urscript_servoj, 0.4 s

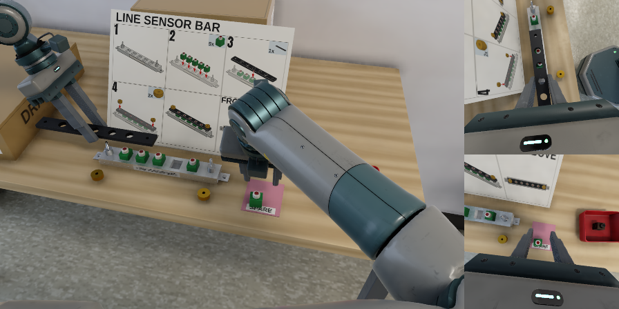R joints 19 84 -19 124 -114 76 50, 518 -517 65, 41 -9 -91, -20 -98 0, 46. L joints 81 5 -75 74 91 -80 -36, 636 -156 83, -9 -41 -91, -98 22 0, 31. Torso joints 544. Camera 11 -455 604, 73 0 -69, 0 -100 1
servoj([0.3304, 1.4669, -0.3359, 2.1711, -1.9869, 1.3347, 0.8660]) # right
rq_move(164) # right
servoj([1.4051, 0.0871, -1.3167, 1.2952, 1.5941, -1.3936, -0.6251]) # left
rq_move(192) # left
set_torso([0.544])

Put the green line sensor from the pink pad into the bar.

servoj([0.2302, 1.5709, -0.3763, 2.2196, -1.9932, 1.1583, 0.8665]) # right
servoj([1.4053, 0.0864, -1.3165, 1.2937, 1.5944, -1.3940, -0.6258]) # left
rq_move(255) # left
